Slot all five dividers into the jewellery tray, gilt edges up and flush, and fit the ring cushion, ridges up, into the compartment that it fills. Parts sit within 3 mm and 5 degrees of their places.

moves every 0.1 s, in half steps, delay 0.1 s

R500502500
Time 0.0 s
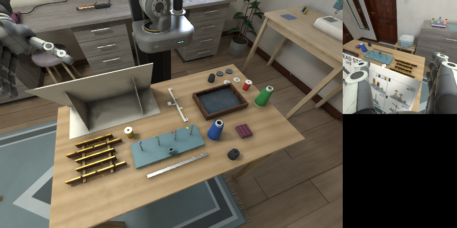C555 R399573342561540432424505435152t500408676i530590678m500590678r470590678e427491429

Ri500503499r500503499
Ri500513494r500513494
Ri500520490r500520490
Ri500528482r500528482
Ri500522485r500522485
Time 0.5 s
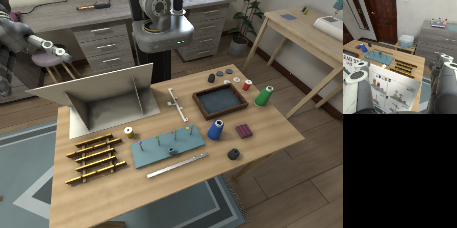C555 R399573342561540432424505435152t500407676i530609669m500590678r470609669e427491429

Ri500515489r500515489
Ri500507494r500507494
hold
Rt500501500m500499500
R509520485499498508500t500509500m500491500
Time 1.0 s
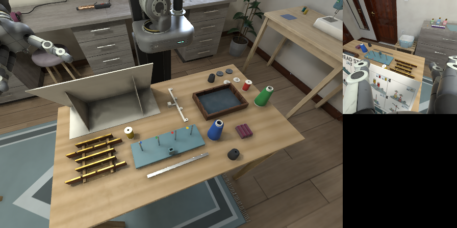C555 R399573342561540432424505435152t500407676i530621661m500590678r470621661e427491429

R523532462500494518500t500512500m500488500
R532540437501488530500t500511500m500489500
R529544418502484542500t500509499m500490499
R526544414502480548500t500508499m500489499
R522540416501478550500t500507500m500489500
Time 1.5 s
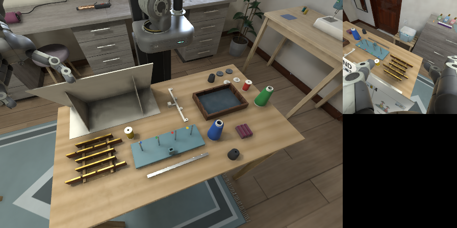C555 R406581325555558440436484425126t500423676i530620661m500572678r470620661e433491420

R529540428504476549500t500506500m500488500
R543542442506474549500t500507500m500487500
R557546465508472549500t500508500m500488500
R563550492508470547500t500508500m500488500
R552564507510468545500t500509499m500488500
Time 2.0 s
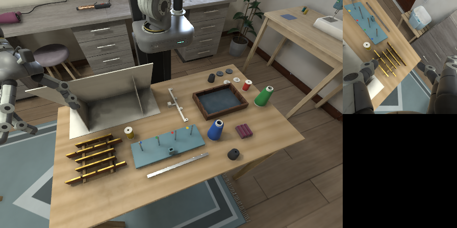C555 R418591312538582457470467411099t500432676i530620661m500554678r470620661e444488411

R534578507512466543500t500509500m500488500
R522592502515464539500t500509500m500488500
R516598501517462538500t500510500m500488500
R512600499517464536500t500510500m500488500
R508604499517466532500t500510500m500488500
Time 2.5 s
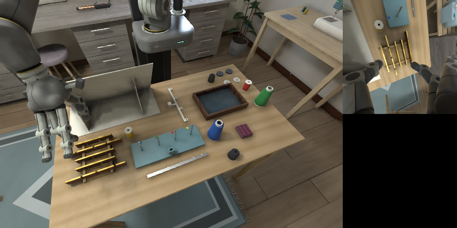C555 R424613314516596478514476404068t500445676i530620661m500537678r470620661e451492401

R504598498516470526500t500511500m500488500
R504584498512476519500t500512500m500488500
R502562500509486513500t500512500m500488500
R502542500t500512500m500489500
R500526502t500512500m500495500
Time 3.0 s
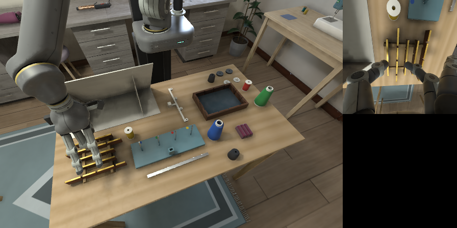C555 R424630313504599490535490407036t500460676i530620661m500519678r470620661e454500389

Rt500513500m500496500
Rt500513500
Rt500513500m500498500
Rt500506500
Rt500507497i500503497m500488495r500503497
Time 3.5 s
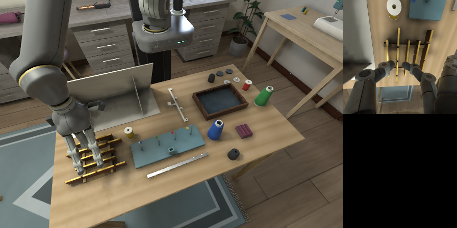C555 R424630314504599490534489407015t500477676i530620661m500515678r470620661e454500389

Rt500505500i500505496m500499500r500505496
Rt500506498i500504496m500494497r500504496
Rt500511497i500501499m500488495r500501499
Rt500501500i500504496m500501500r500504496
R500514500m500508503
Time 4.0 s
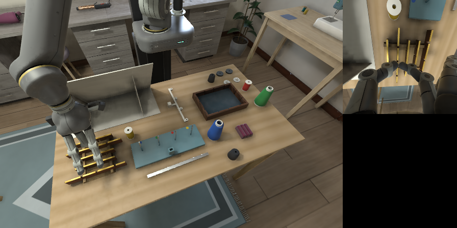C555 R424630314504599490534489407000t500485674i530619662m500505674r470619662e454500389

R500518500t500498502i500505496r500505496
R500522500i500505496r500505496
R500522500i500505496m500502501r500505496
hold
hold
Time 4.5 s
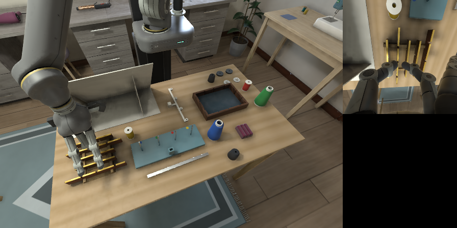C555 R424632314504599490534489407009t500483676i530624658m500515678r470624658e454500389

hold
hold
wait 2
R500526500
R500538500
R500548500
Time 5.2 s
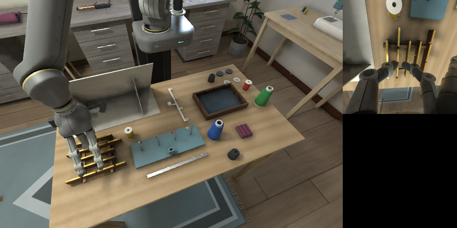C555 R424635314504599490534489407009t500483676i530625657m500515678r470625657e453502388

R500552502
R500550502500500502500
R500542500
R500532500
R500524500
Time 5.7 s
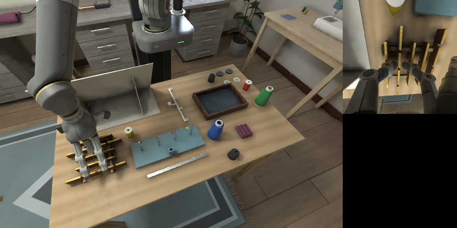C555 R424643314503599490534490407009t500483676i530625657m500515678r470625657e452506384

R500520502
hold
hold
Rt500504500m500496500
Rt500505500m500495500
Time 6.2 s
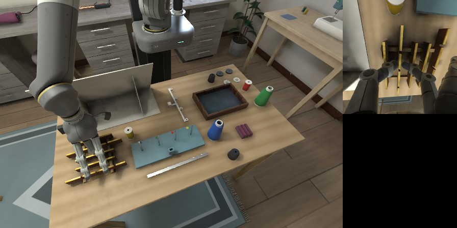C555 R424644314503599490534490407007t500484676i530625657m500514678r470625657e451506384

Rt500505500m500495500
Rt500502500m500498500
Rt500506497i500497502m500489495r500497502
Rt500513494i500494505m500479489r500494505
Rt500518491i500493506m500471484r500493506
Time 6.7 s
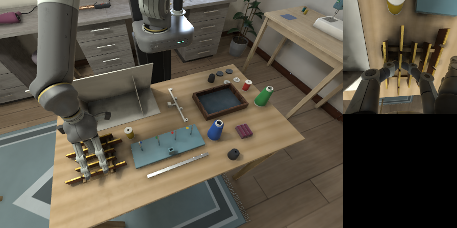C555 R424644314503599490534490407000t500488676i530622659m500511678r470622659e451506384

Ri500492506m500473485r500492506
Ri500492506m500473486r500492506
Ri500492506r500492506
Ri500492505r500492505
R500510500i500492505r500492505
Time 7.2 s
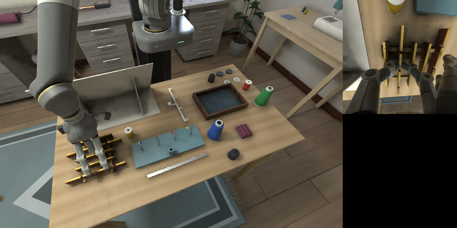C555 R424644314503599490534490407000t500488675i530611668m500510677r470611668e451506384

R500502500i500492505r500492505
R500492500i500492505r500492505
R500474500i500492505r500492505
R502458500500496500500
R508436505500486502500
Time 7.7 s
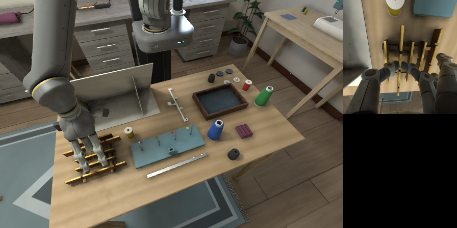C555 R424636314503599490535490407000t500488675i530599675m500510677r470599675e453502387

R517422510502474502500
R537420517504464502500
R554430525504456504500
R571446533504454504500
R581462537504452504500
